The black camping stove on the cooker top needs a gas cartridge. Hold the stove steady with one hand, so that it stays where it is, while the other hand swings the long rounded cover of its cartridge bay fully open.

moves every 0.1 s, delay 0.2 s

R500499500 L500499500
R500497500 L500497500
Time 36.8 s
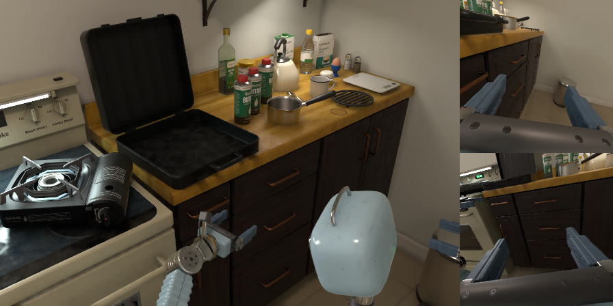C529 R648701494421507560560499580094e643685399 L509694497560507579579504439094e464721377

R500491500e500492500 L500490500e500492500
R500482499e500483500 L500482500e500483500
R500474499e500477500 L500475499e500476500
R500470500e500476499 L500470499e502474501
R500472500e500477500 L500472500e501475500
R500476500e500477500 L500475500e500477500
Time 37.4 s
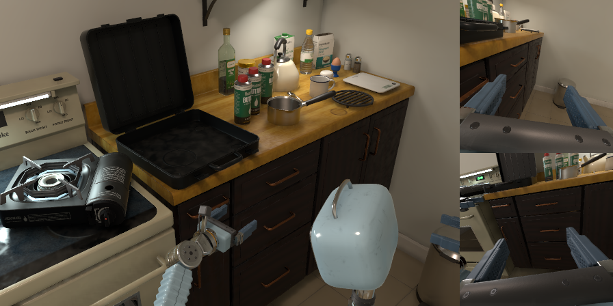C529 R648695494421507560560499580094e643680398 L509688497561507579579504439094e464716377

R500477500e500477500 L500477500e500478500
R500477500e500477500 L500477499e500478500
R500477500e500477500 L500477500e500478500
R500481500e500477501 L500481500e499480499
R500488500e501483501 L500488500e498486499
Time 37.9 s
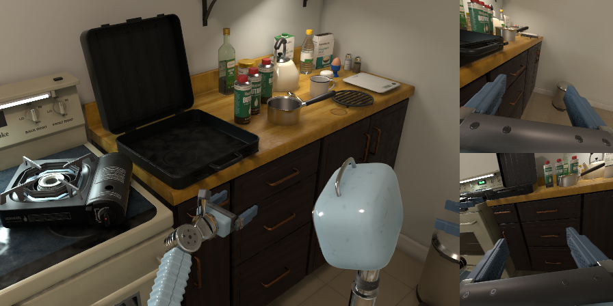C529 R648683494421507560560499580094e643669398 L509676497561507579579504439094e464704378

hold
hold
hold
R501498499
hold
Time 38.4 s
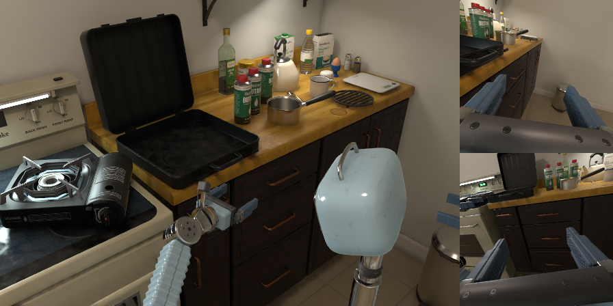C529 R648678494421507560560499580094e643662399 L508671497560507579579504439094e464698377

hold
Le510492496
Le520485492
Le527482491
R500499500 Le528482492
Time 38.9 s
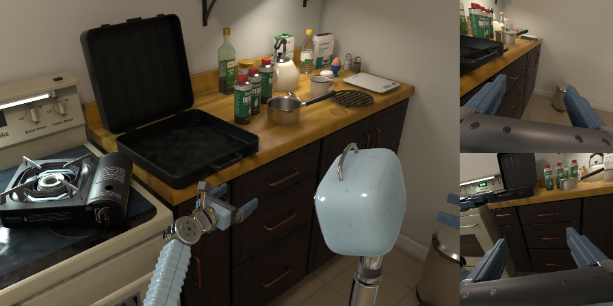C529 R648678494421507560560499580094e643662399 L508671497561507579579504439094e465697377

Le529481494
R499498500500500500460 Le530480496
R491501505500497499460 L497490504503498500500
R480504511499494497460 L493479509507495500500
R466508517498491494460 L486466515512492500500
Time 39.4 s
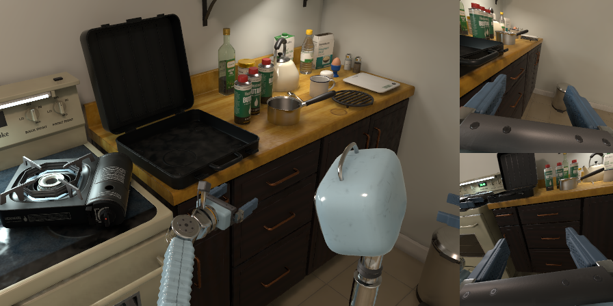C529 R648678494421507560561499580085e643662399 L508671497560507579579504439094e479688373

R456510520498489492460 L481458519515489500500
R450512520499488490460 L477455520516486501500
R448512518500488490500 L475456520515484501500
R447512514501488489500 L472457518514483501500
R447512512501488489500 L471459517513483501500
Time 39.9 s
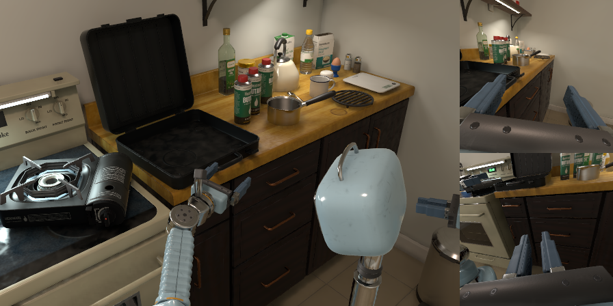C529 R631682502414517548547495588013e645662404 L502656504548492587587515453094e477686377

R447512509502488489500 L470462515512482501500
R445512506503488489500 L469464515511481502500
R446511503505488489500 L467468513509480502500
R446511501506489488500 L466471512507479502500
R446511499507489488500 L465475510505479501500
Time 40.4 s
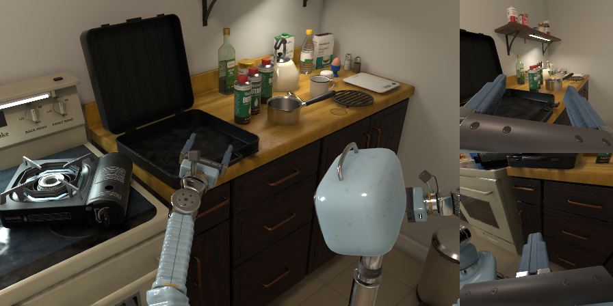C529 R604689508410532529526486595000e647661412 L487637513521474594596525485094e473683384

R446511498508489489500 L465479509504479501500
R446510496509490489500 L464483508502479501500
R446510494510490489500 L465486507500478502500
R447508492512490490500 L466491505498478501500
R447507491513490491500 L467494504497479501500
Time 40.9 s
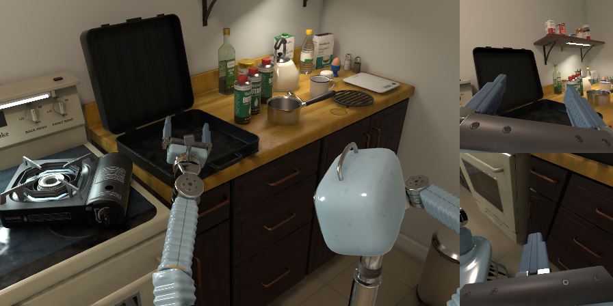C529 R577695507413547517503471596000e647661420 L469626518489467594594527521094e477676390

R446506490514490492500 L467498503495480500500
R445505488514491493500 L467502502493480500500
R447503487515491495500 L470506500492480499500
R446501486515491496500 L472508499491481499500
R446499486516492497500 L474511498489482499500
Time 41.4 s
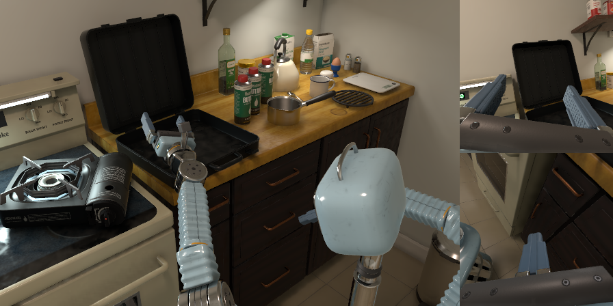C529 R551700503419557514482452586000e644660429 L453624520457473586581531550094e493666396

R446498485516493498500 L475513497488483498500
R447496483516493499500 L478516495487484497500
R446494482516493501500 L480518494486484497500
R447492481516493502500 L483520493484485497500
R447491481515494504500 L485521492484486496500
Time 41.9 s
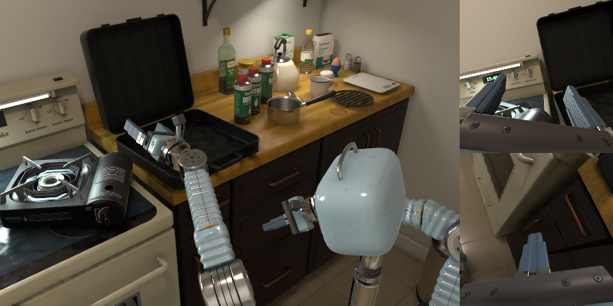C529 R524700496420557518468434568000e636660439 L439631520432489573564540565094e500661404

R448489480514494505500 L488522492484487495500
R447488479514495507500 L490523491483488495500
R448486479514495508500 L493524490482489495500
R448485478513496509500 L495525488482490494500
R449483479512497511500 L497525488482491494500
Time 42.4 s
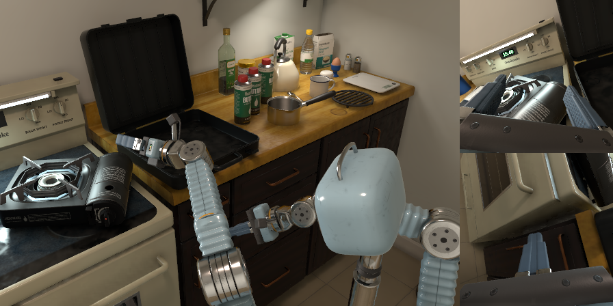C529 R497697487414547521466418545000e622660444 L432642517417513555552555565094e499660411

R449482479511497512500 L499524488482492493500
R449480480510498514500 L501524488482492493500
R450478482509498515500 L503524487482493493500
R452476484508499517500 L504521487483494493500
R454475488507501519500 L505517489485495493500
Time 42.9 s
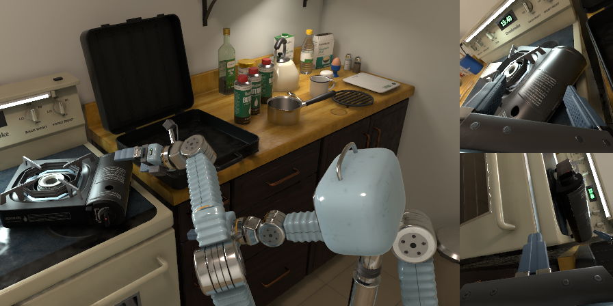C529 R471689476406527523480406526000e603660442 L430656511413536534550568554094e497659417

R458476492505502520500e457514491 L504513491489496494500
R463477497504502520500 L504509493492498496500
R471479502503503518500 L503504496495499498500
R478483506502503516500
R485486505501503513500
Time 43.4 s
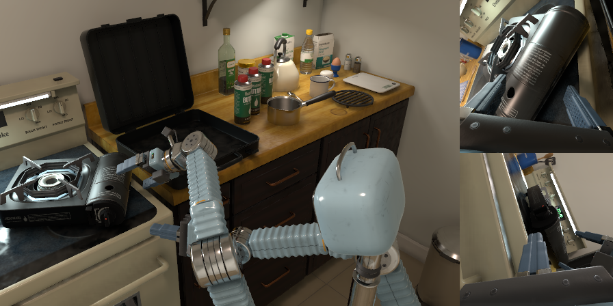C529 R449679470403495525509402517000e583666438 L432665506416551518554574541094e495659421

R491490506500502510500
R496493503500501506500
hold
hold
hold
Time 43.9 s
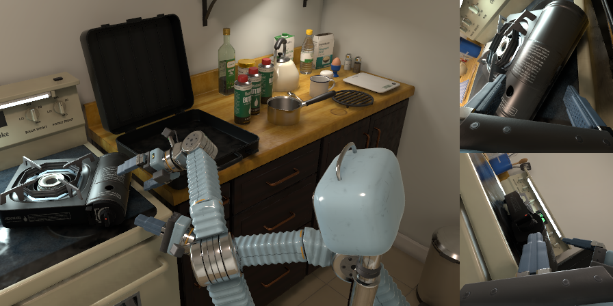C529 R441673473407477528528405515000e573672439 L432665506416552517554574539094e495659422

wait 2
R501497499 L501497498
hold
L502497498
hold
R501498499
hold
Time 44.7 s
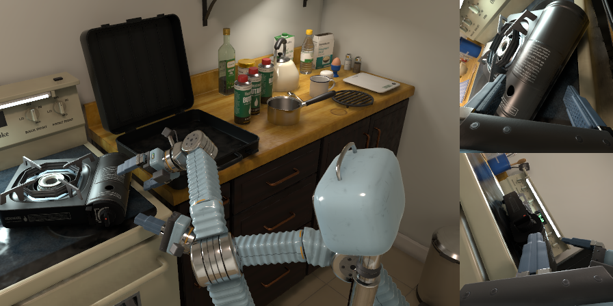C529 R441673473407476528529405515000e573672439 L432665506416552517554574539094e495659422

R500498499 L499499499
R495499502501501499500 L495502500
R490500506502501498500 L491506501
R485500509503501497500 L487509502
R485500509 L485510502
R486500507502501498500 L485509501
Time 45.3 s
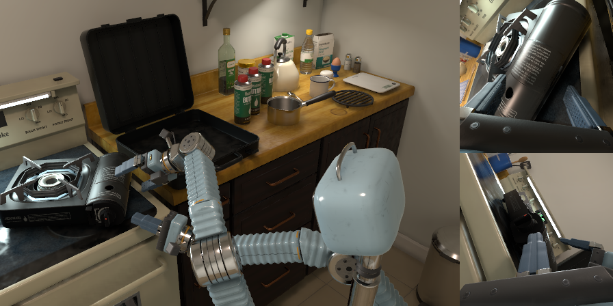C529 R438673475407477529527405513000e571674439 L430667507416552517554574539094e495659422

R488500505 L487506501
R491499503 L489503500
R494500502 L491502499
R497499501 L493500499
L495499499
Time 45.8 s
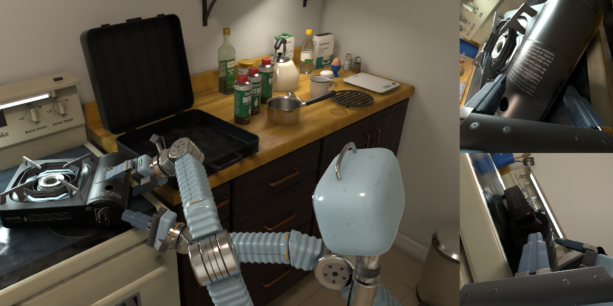C529 R431674478407479529525404511000e564679441 L423671507416552517554574539094e494660423

hold
hold
L499499499503500498500
L498500499506500495500
L498501498508500494500
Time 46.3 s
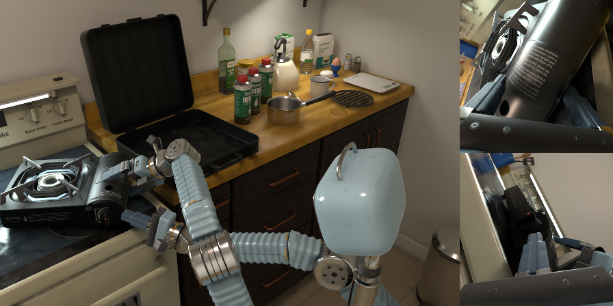C529 R431674478407479529525404511000e564680441 L421671507416552517554574540094e494660424

L498502498509500493500
L498503499509500492500
R498499500 L498504498510499490500
L497502498509498488500
L498501498506497486500
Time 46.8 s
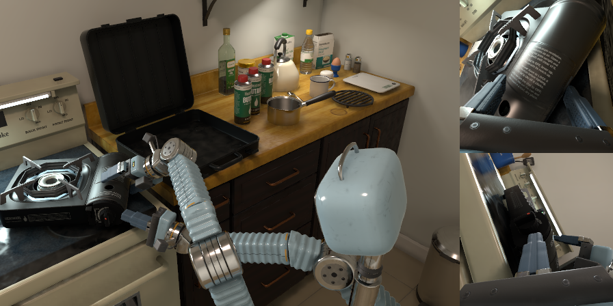C529 R431674478407479529525404511000e563680441 L421670507421556524560566545094e494660421

L498499498502496486500
L498498498500497487500
L498498499500497491500
hold
hold
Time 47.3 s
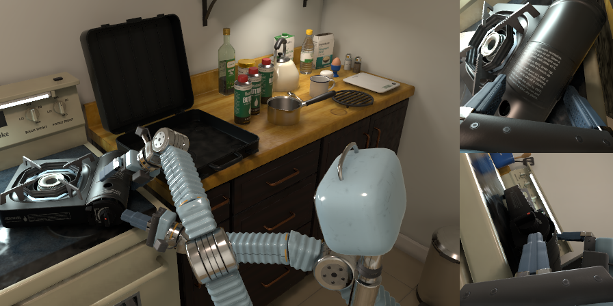C529 R431674478407479529525404511000e563680441 L421668507429567524569557545094e492660425

L499501498
hold
hold
L499495498501498502500
L499488498500498507500
L499479498499499512500
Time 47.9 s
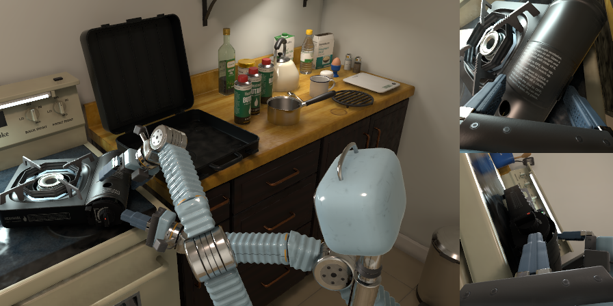C529 R431674478407479529525404511000e563680441 L421668507430568523569556545094e491660427

L499473498498500515500
L497469497498502513500
L494467497499505509500
L490466496500506506500
L488467495501507505500
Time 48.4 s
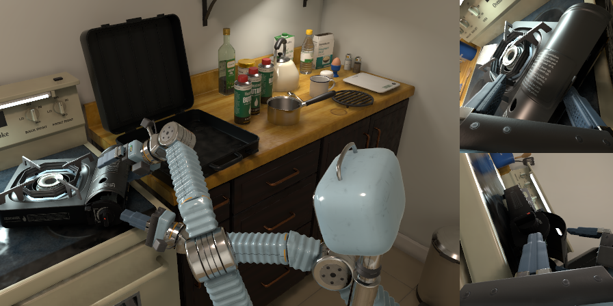C529 R431674478407479529525404511000e563680441 L420657507419554522558570542094e492660426

L485470495501507506500
R500498500 L481472494501507506500
L478475494500506506500
L477478494501506506500
L478483495501504505500
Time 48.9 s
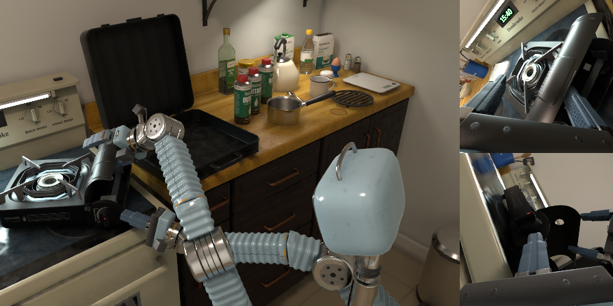C529 R431674478407479529525404511000e563680441 L412643505418546532556575536094e491660427

L482487496
L487492497500500502500
L492495498
L496496498
L499497499
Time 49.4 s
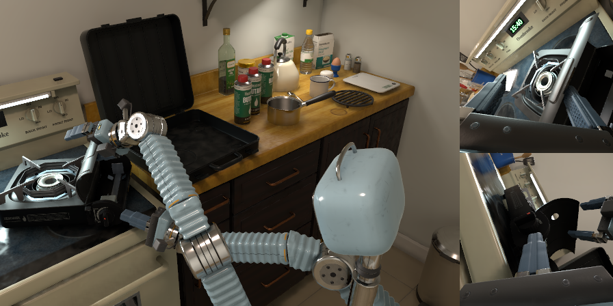C529 R431674478407479529525404511000e563680441 L403637503417542536553578534094e489661430

hold
hold
R517495496500500500540 L510498496
R535492493500500500540e531473493 L521497493
R548494491501500500540 L537493488
R549502494501500500540 L547493485
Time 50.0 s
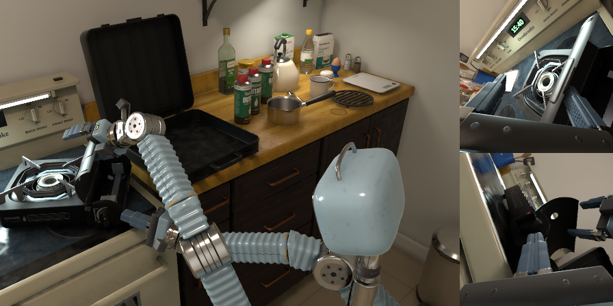C529 R432674478407479529525404511007e565679441 L402637503416541536553578534094e489661430

R547510497500500500540 L553494483
R545514498500500500540 L553494483
R539515499500500500529 L548495485e515499478
R533514499 L541496487
R525511500 L531497490
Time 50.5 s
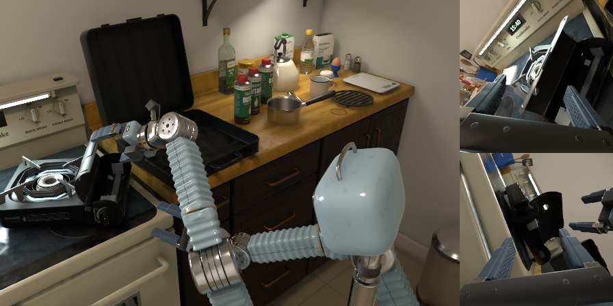C529 R455676476407479529525404510079e584666440 L424635497416541536553578534094e495660416

R518508500 L522497493
R509504500 L512498496
R504501500
R501499499
hold
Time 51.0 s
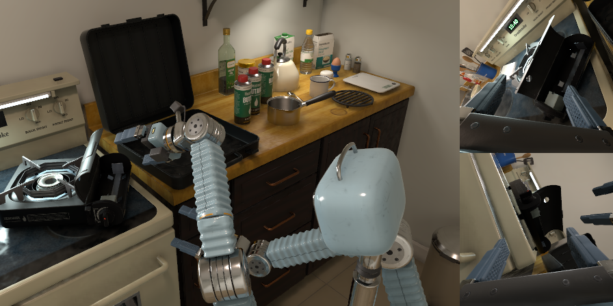C529 R466682476407479529525404510094e592663440 L438634493416541536553578534094e500660410

hold
hold
hold
hold
hold
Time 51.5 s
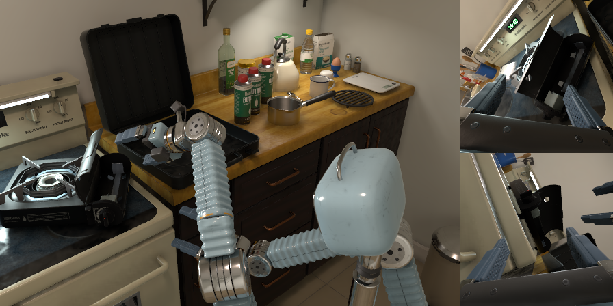C529 R466682476407479529525404510094e592663440 L438634493416541536553578534094e500660411

hold
hold
hold
hold
hold
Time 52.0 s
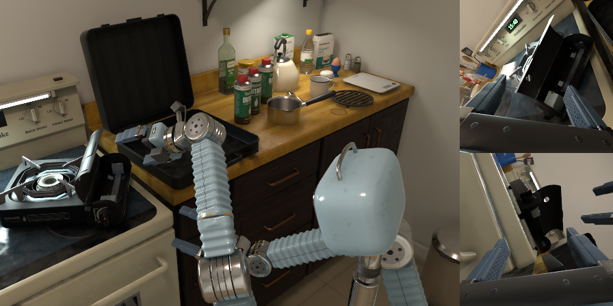C529 R466682476407479529525404510094e592663440 L438634493416541536553578534094e500660411

done
